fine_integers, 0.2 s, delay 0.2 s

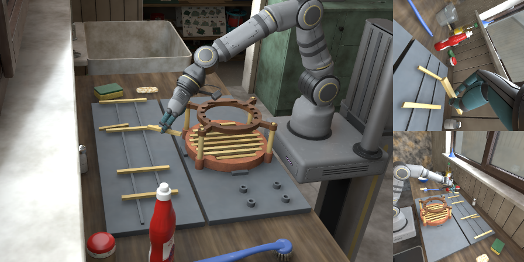R 578 126 169, 40 -12 -91, 55 83 14, 2, tips 13 27 105, 13 48 106, 5 37 57. Base. Camera 793 1138 779, -25 -82 -51, -97 25 6
57757,12598,16908,8159,25866,150,230,1267,2733,10480,1333,4766,10582,534,3679,5663,0,0,0

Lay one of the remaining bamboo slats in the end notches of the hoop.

53845,7336,18329,12411,24063,-654,51,1343,3474,10260,1430,4092,10373,528,3669,5713,-6,-4,-2
